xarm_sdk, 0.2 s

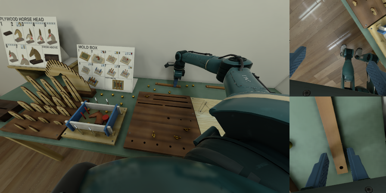R 498 -558 7, -1 -1 -100, 72 -69 0, 34. L 438 325 298, 0 0 -100, 0 -100 0, 110. Base. Head -31 43. Camera 100 -43 440, 62 -38 -68, -52 -85 0
right.set_servo_cartesian([497.6, -558.3, 6.7, -180.0, 0.9, 46.0])
right.set_gripper_position(262)
left.set_servo_cartesian([437.9, 324.8, 297.7, 180.0, 0.0, 0.1])
left.set_gripper_position(850)
base.move(0.0, 0.0, 0.0)
head.move(-31.5, 43.0)

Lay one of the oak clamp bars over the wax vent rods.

right.set_servo_cartesian([497.6, -558.3, -7.3, -180.1, 0.9, 46.0])
left.set_servo_cartesian([438.0, 324.7, 297.7, 180.0, 0.0, 0.1])
base.move(0.0, 0.1, 0.0)
head.move(-31.4, 43.0)
